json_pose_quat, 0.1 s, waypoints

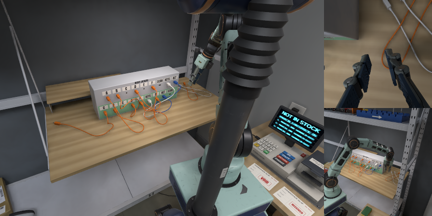R 587 -175 122, 26 20 -94, 46 -88 -6, 30. Camera -280 349 583, 78 -29 -56, -33 -94 4
{"arm": {"position": [0.587, -0.175, 0.122], "rotation": [0.067, -0.958, -0.231, -0.154], "gripper": 0.030}}

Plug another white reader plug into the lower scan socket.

{"arm": {"position": [0.685, -0.186, 0.101], "rotation": [0.073, -0.939, -0.274, -0.195]}}
